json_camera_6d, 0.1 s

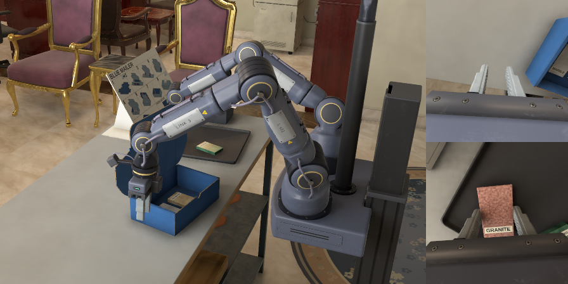R -152 2 2098, -9 81 58, 91 -17 39, 54. L -188 188 1446, -9 89 45, 25 -42 87, 30. Base. Camera 945, 2 -90 -44
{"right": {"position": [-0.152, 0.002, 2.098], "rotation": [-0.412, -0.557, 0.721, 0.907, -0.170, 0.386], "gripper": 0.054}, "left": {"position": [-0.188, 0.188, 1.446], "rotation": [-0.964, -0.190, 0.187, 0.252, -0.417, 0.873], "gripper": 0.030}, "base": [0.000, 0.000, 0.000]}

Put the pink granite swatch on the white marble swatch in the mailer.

{"right": {"position": [-0.152, -0.014, 2.091], "rotation": [-0.412, -0.557, 0.721, 0.907, -0.171, 0.386], "gripper": 0.044}, "left": {"position": [-0.188, 0.188, 1.446], "rotation": [-0.964, -0.190, 0.187, 0.252, -0.416, 0.874], "gripper": 0.030}, "base": [0.000, 0.000, 0.000]}
